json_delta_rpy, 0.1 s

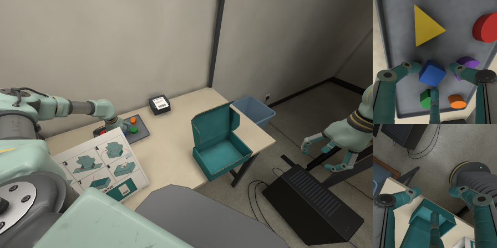R 507 -262 262, 0 0 -100, -86 51 0, 60, tips 0 -38 147, 33 19 147, -33 19 147. L 415 606 29, 14 15 -98, -10 99 14, 61, tips 0 39 146, 33 -19 146, -33 -19 146. Base. Camera 98 35 676, 62 29 -73, 42 -91 0

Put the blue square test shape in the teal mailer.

{"right": {"position": {"x": 0.1, "y": -0.3, "z": -0.1}}, "left": {"position": {"x": -0.2, "y": -0.3, "z": 0.3}, "grip": 0.44}}
